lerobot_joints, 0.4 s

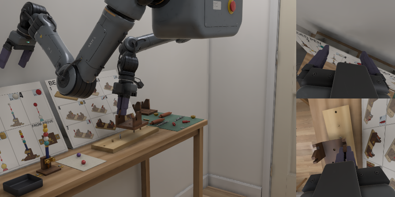R joints 63 32 -91 102 -63 -17 56, 391 -52 117, -3 30 -95, 100 10 0, 10. L joints 29 13 -11 104 5 -104 16, 614 291 344, 48 21 -85, 26 -96 -8, 94. Torso joints 624. Base. Camera -584 1007 464, 61 -77 -20, -79 -61 -2
{"right_j1.pos": 62.6, "right_j2.pos": 32.4, "right_j3.pos": -90.8, "right_j4.pos": 102.4, "right_j5.pos": -63.0, "right_j6.pos": -16.7, "right_j7.pos": 56.3, "right_grip.pos": 10, "left_j1.pos": 29.2, "left_j2.pos": 13.3, "left_j3.pos": -10.6, "left_j4.pos": 104.4, "left_j5.pos": 5.5, "left_j6.pos": -104.1, "left_j7.pos": 16.2, "left_grip.pos": 100, "t1.pos": 624.5, "forward.pos": 0.0, "left.pos": 0.0, "turn_left.pos": 0.0}

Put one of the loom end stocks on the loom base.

{"right_j1.pos": 63.4, "right_j2.pos": 23.5, "right_j3.pos": -91.5, "right_j4.pos": 95.5, "right_j5.pos": -63.3, "right_j6.pos": -16.9, "right_j7.pos": 58.6, "right_grip.pos": 0, "left_j1.pos": 29.2, "left_j2.pos": 13.3, "left_j3.pos": -10.6, "left_j4.pos": 104.3, "left_j5.pos": 5.5, "left_j6.pos": -103.9, "left_j7.pos": 16.2, "left_grip.pos": 100, "t1.pos": 625.7, "forward.pos": -0.1, "left.pos": 0.1, "turn_left.pos": 0.0}
